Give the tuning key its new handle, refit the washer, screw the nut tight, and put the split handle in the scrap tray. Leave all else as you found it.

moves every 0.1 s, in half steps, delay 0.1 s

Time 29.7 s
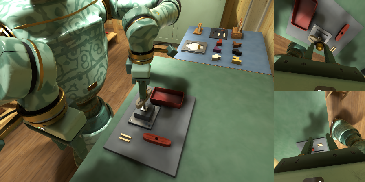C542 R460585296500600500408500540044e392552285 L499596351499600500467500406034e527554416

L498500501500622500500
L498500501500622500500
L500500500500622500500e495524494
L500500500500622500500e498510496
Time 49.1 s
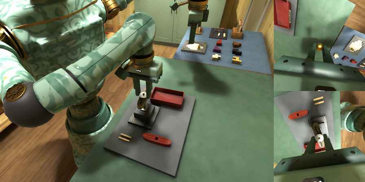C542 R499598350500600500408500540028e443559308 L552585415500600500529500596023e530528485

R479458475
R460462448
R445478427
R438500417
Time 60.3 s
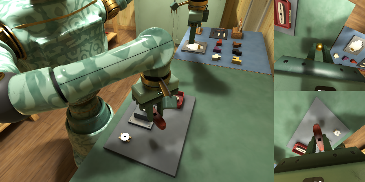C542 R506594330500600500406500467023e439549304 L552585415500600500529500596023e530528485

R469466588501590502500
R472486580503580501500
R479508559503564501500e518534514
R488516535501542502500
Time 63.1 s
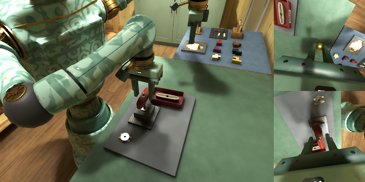C542 R499596350500600500408500540042e443557307 L552585415500600500529500596023e530528485

R458456445
R444480425
R439502418
R445532427
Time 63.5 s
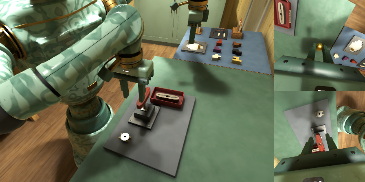C542 R489591336501600500408501540042e430554297 L552585415500600500530501596023e530528485

R454560440
R470584461
R485594483e475564494
R494582496
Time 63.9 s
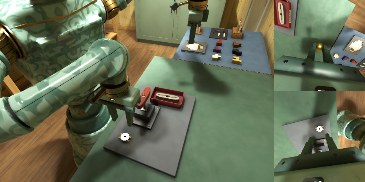C542 R482607327500600500408500540042e420565292 L552585415500600500529500596023e530528485

R498560501
R500530500
R500510500
hold
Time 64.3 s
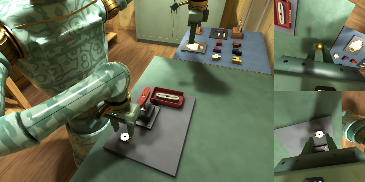C542 R482616327500600500408500540042e419570293 L552585415500600500530500596023e530528485

hold
R498516501
R498532501
R498534501
R498524501
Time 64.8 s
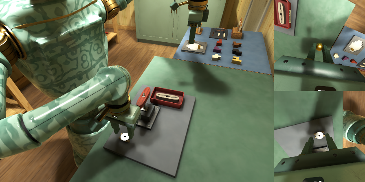C542 R482620327500600500408500540042e418573293 L552585415500600500530500596023e530528485

R498512501
R498504501
hold
hold
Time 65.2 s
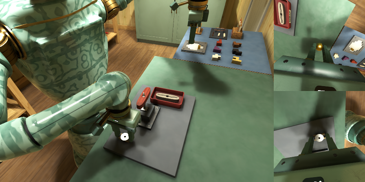C542 R482622327500600500408500540042e418574293 L552585415500600500529500596023e530528485

R498498501500500500460
R498498501500500500460
R500498500500500500460
R500500500500500500490
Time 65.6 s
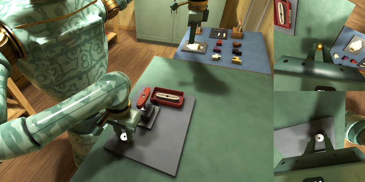C542 R482622327500600500408500540028e418574293 L552585415500600500529500596023e530528485

R498494501500500500490
R498472501500500500490
R500446500
R500420500
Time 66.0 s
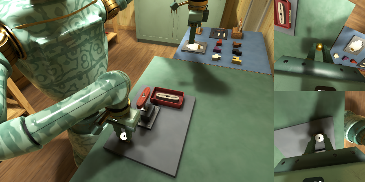C542 R482619327500600500408500540028e418571293 L552585415500600500529500596023e530528485

R501402502
R505398511
R515404522
R532426544
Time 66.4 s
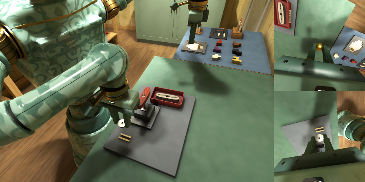C542 R483599328500600500408500540028e423558293 L552585415500600500529500596023e530528485

R547452566
R556480580
R558496581
R547500566
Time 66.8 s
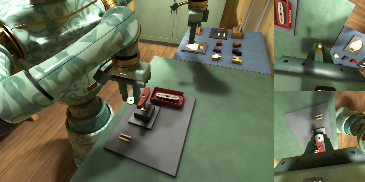C542 R493591342499600500408499540028e438553303 L552585416500600500529500596023e530528485

R534502548
R518502524
hold
hold
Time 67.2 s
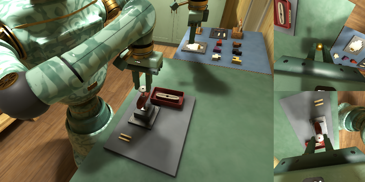C542 R499591350500600500408500540028e443553308 L552585416500600500530500596023e530528485

hold
R498512501
R498524501
R498526501
